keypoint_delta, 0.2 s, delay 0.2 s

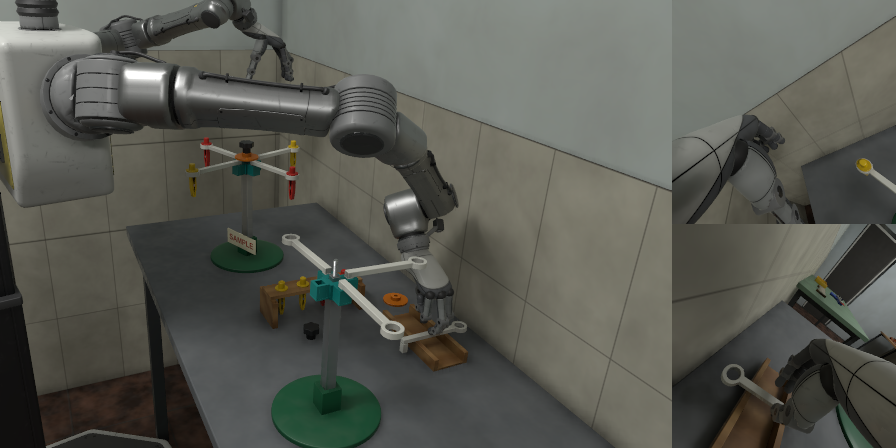R 223 644 1046, 0 100 0, 44 0 -90, 23, tips 15 31 134, 26 70 136, 7 70 135, -11 43 71. L -163 274 1639, 0 100 0, -80 0 -60, 104, tips 9 10 133, 25 -112 135, 7 -113 135, -11 -113 131. Base. Camera 705, 2 39 92, 100 -5 0

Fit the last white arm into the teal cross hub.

R499522501502500495498500503t500502501i500496500m500497500r500500499 L500500500 B500500500
